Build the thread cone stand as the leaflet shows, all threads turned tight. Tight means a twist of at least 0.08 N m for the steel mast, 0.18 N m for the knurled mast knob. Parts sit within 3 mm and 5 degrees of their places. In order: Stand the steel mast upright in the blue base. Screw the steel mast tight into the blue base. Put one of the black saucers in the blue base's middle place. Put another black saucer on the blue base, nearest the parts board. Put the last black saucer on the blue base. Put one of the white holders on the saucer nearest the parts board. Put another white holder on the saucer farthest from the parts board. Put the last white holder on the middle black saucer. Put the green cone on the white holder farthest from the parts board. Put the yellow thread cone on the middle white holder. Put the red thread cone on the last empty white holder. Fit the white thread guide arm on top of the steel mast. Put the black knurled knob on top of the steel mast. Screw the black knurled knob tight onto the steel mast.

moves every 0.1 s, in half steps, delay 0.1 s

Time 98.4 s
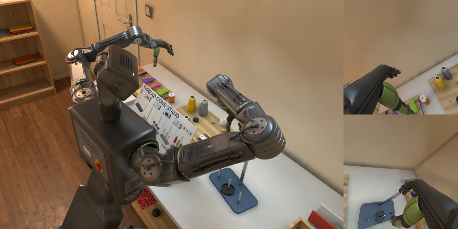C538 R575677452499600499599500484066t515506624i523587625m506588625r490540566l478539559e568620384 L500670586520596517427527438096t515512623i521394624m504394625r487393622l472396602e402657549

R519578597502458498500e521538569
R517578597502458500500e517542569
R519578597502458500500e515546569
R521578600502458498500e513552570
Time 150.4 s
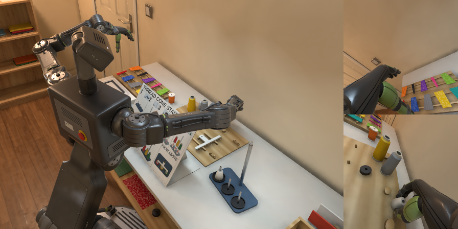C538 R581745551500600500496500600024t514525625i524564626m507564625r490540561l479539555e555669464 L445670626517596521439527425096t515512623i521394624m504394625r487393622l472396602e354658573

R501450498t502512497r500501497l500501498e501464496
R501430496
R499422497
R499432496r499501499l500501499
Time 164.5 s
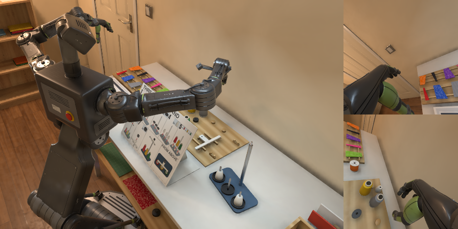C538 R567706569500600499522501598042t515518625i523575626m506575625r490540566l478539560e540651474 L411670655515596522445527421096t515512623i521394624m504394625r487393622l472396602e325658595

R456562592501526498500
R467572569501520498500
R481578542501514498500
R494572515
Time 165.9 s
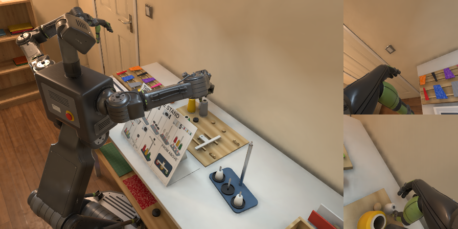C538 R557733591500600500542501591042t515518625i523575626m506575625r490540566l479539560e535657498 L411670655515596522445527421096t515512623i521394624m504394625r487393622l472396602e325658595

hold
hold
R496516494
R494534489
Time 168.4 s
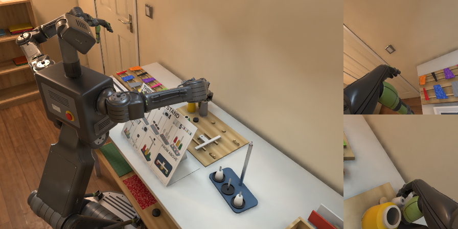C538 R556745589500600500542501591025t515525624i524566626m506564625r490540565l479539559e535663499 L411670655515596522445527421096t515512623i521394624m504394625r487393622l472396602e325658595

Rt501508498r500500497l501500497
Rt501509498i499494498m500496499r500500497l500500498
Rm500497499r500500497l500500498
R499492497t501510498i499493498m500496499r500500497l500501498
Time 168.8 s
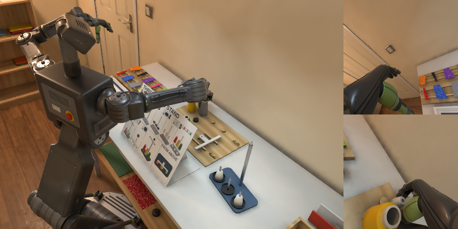C538 R556745589500600500542501591024t515526624i524566626m506563625r490540561l479539555e535663499 L411670655515596522445527421096t515512623i521394624m504394625r487393622l472396602e325658595

R499468497i499493499l500501498
R499440497e502466490
R499416497r499501499l500501498e502454486
R499402497e502454486
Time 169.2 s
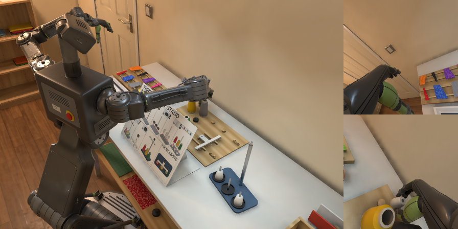C538 R556739589500600500542500591024t515526624i524566626m506563625r491540558l479540553e535659498 L411670656515596522445527421096t515512623i521394624m504394625r487393622l472396602e325658595

R499400497e500458485
R501402498r500501499l500501499e498462488
R499420497e497468492
R499438497
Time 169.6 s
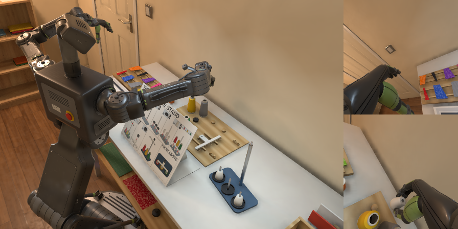C538 R556718589500600500542500591024t515526624i524566626m506563625r490541557l478541551e536650494 L411670655515596522445527421096t515512623i521394624m504394625r487393622l472396602e325658595

R499466497r500502499
hold
hold
hold
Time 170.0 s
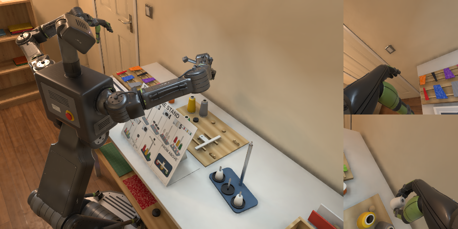C538 R556710589500600499542501591024t515526624i524566626m506563625r490543556l478542550e535646493 L411670655515596522445527421096t515512623i521394624m504394625r487393622l472396602e325658595

hold
hold
B500498496
B499493483
B497486466
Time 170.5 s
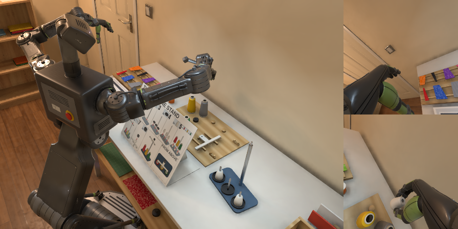C538 R557710588500600499542501591024t515526624i524566626m506563625r490543556l478542550e535646492 L413671655516596522444527421096t515512623i521394624m504394625r487393622l472396602e325658595

B496479450
B495474440
B494472435
B494473436
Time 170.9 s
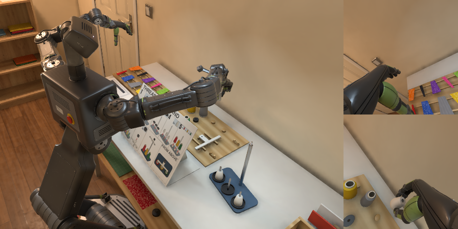C538 R577710556500600499556501583024t515526624i524566626m506563625r490543556l478542550e540646469 L445670646519596519433527431096t515512623i521394624m504394625r487393622l472396602e346658600

B495477442
B496482454
B498488470
B499495488
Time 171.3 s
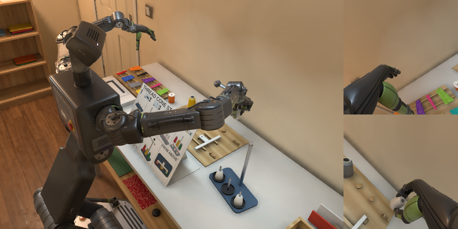C538 R592710521499600500569500573024t515526624i524565626m506563625r490543556l478542550e541646439 L476670630521596516422527443096t515512623i521394624m504394625r487393622l472396602e373658601

hold
hold
hold
hold
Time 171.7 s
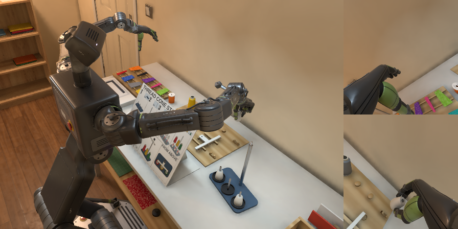C538 R592710521500600500569501572024t515526624i524565626m506563625r490543556l478542550e541646436 L477671631522596515422526443096t515512623i521394624m504394625r487393622l472396602e376658601

hold
hold
hold
hold
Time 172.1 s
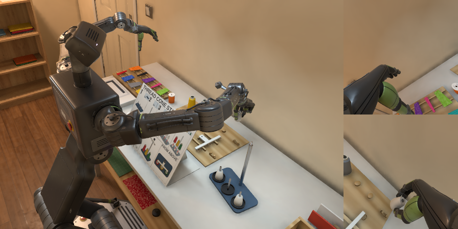C538 R592710520500600500569501572024t515526624i524565626m506563625r490543556l478542550e541646435 L477670630522596516422527443096t515512623i521394624m504394625r487393622l472396602e376658601

hold
R493494478500488500500
R489492453500476500500
R484488429502466500500t502511498i498493498
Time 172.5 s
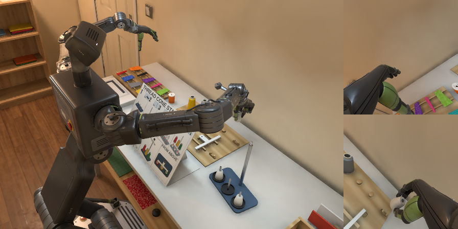C538 R592709517500600499565501576024t515526624i524566626m506563625r490543556l478542550e541647434 L477671630522596515422527443096t515512623i521394624m504394625r487393622l472396602e376658601

R479486415500456500500t502510498
R475484403500448500500t502511498
R474484396500442502500t502512497i499492498m500496498
R474484394500440502500t502514496m500495498
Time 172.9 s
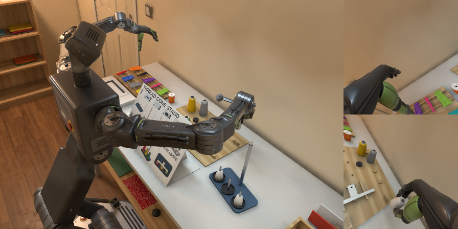C538 R587707499500600500536500593024t515526624i523566626m506563625r490543556l478542550e539651415 L477670630522596516422527443096t515512623i521394624m504394625r487393622l472396602e376658601

R474484394500440502500t502515496i499491497e477516441
R472484392500440502500e479510451
R472482392500440500500
R472482392500440502500
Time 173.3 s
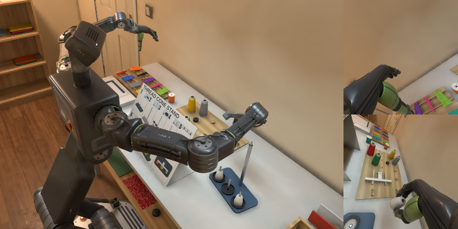C538 R582703476500600500492500600023t515526624i524566625m506563625r490543556l478542550e534655401 L478670630522596516422527443096t515512623i521394624m504394625r487393622l472396602e376657601

R474482392500440502500
R474484394498442502500
R473490400498444502500
R478516417498452502500
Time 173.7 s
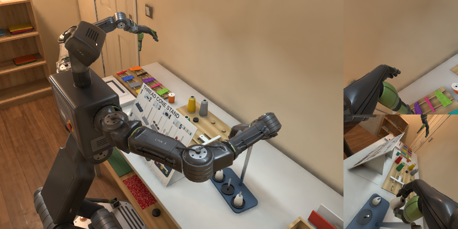C538 R576700453500600500451500587023t515526624i524566625m506563625r490543556l478542550e530657394 L478670630522596516422527443096t515512623i521394624m504394625r487393622l472396602e376657601

R483546437498464502500
R488572463498480502500t501512497i499492498m500496498
R495584486t501510498m500496499e500514500
R498574496i499493499m500497499e502510506
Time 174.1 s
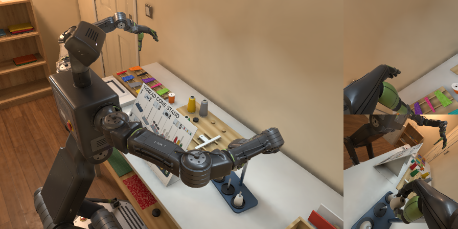C538 R573712442499600500433500574023t515526624i524566625m506563625r490543556l478542550e528660391 L478670630522596516422527443096t515512623i521394624m504394625r487393622l472396602e376657601

R498556500m500496499
R496530500m500497499
hold
R498498500
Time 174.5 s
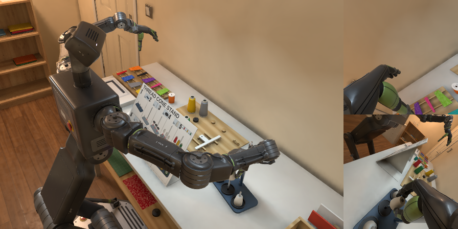C538 R573722442499600500433500574024t515526624i524566626m506563625r490543556l478542550e529662392 L478670630522596516422527443096t515512623i521394624m504394625r487393622l472396602e376658601

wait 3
R498498502
R498496504
hold
hold
R498498500t501512497i498492497m500496498
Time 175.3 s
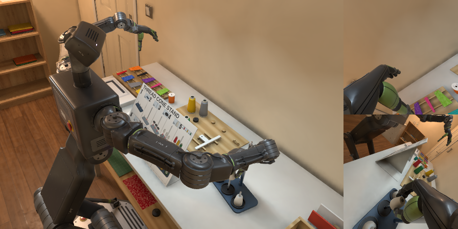C538 R573722442499600500433500574024t515526624i524566626m506563625r490543556l478542550e529662392 L478670630522596516422527443096t515512623i521394624m504394625r487393622l472396602e376658601

Rt501514497i498491497m500495498
R496502500
R496510500t501510498i499493498m500497499
R496522498
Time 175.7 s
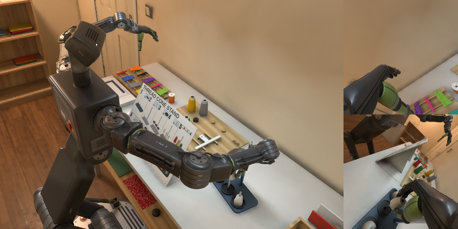C538 R573723442500600500433500574023t515526624i523565626m506563625r490543556l478542550e529663392 L478670630522596516422527443096t515512623i521394624m504394625r487393622l472396602e376658601

R498534498
R498544500
R498556500
R498554500
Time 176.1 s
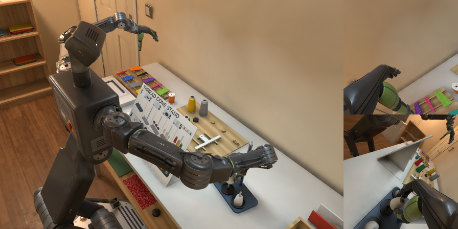C538 R573730442499600500433500574024t515526624i524565626m506563625r490543556l478542550e530664393 L478670630522596516422527443096t515512623i521394624m504394625r487393622l472396602e376658601

R498544500
R498532500
R498524500
R498516500
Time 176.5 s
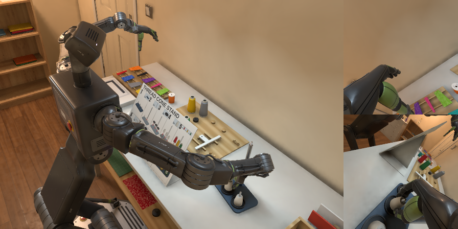C538 R573740442499600500433500574024t515526624i524565626m506563625r490543556l478542550e531668395 L478670630522596516422527443096t515512623i521394624m504394625r487393622l472396602e376658601

hold
hold
hold
Rt501505499i500497499m500498499
Rt500499500i500499500m500499500
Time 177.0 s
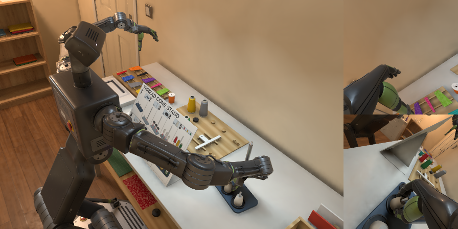C538 R573743442499600500433500574024t515526624i524565626m506563625r490543556l478542550e531669396 L478670630522596516422527443096t515512623i521394624m504394625r487393622l472396602e376658601

Rt500498500i500502500m500502500
Rt500496500i500504500m500505500
Rt500494500i500508500m500510500r500499502l500499501
Rt500496500i500506500r500496503l501498505
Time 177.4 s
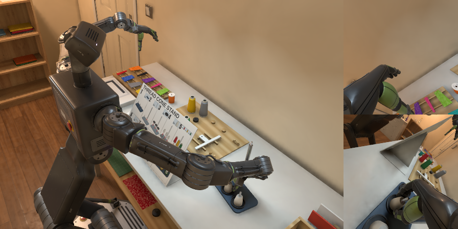C538 R573743442499600500433500574027t514523624i524567626m506564625r490543556l478542550e531669396 L478670630522596516422527443096t515512623i521394624m504394625r487393622l472396602e376658601

Rt500499500r500499505l500499504
Rr500499504l501498504
Rr500501505l500499504
Rl501499504
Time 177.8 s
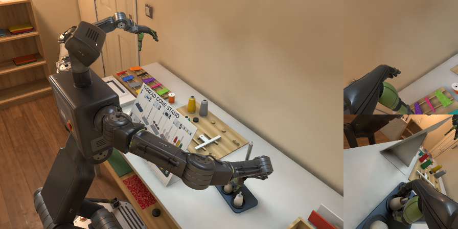C538 R573743442499600500433500574039t514519624i524574626m506573625r490541561l478540555e531668396 L478670630522596516422527443096t515512623i521394624m504394625r487393622l472396602e376658601

Rr500500503l500500503
hold
Rr500499501
R498482500r500499501
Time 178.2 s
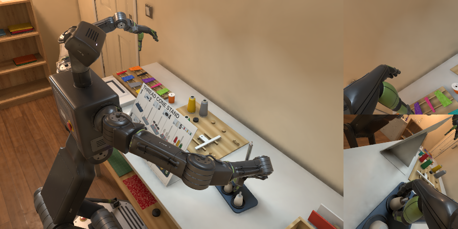C538 R573743442499600500433500574039t514520624i524574626m506573625r490541565l478539559e531668396 L478670630522596516422527443096t515512623i521394624m504394625r487393622l472396602e376658601

R498454500r500500501e496480492
R498428500e495470488
R496412500e491474485
R498406500
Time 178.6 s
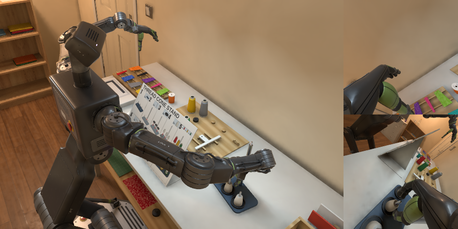C538 R573732442500600500433500574039t514520624i524574626m506573625r490540566l478539559e530665394 L478670630522596516422527443096t515512623i521394624m504394625r487393622l472396602e376658601

R498404500
R496406506500496500500t501494500i500507500m500507500
R489412517500492500500
R478430545500482500500
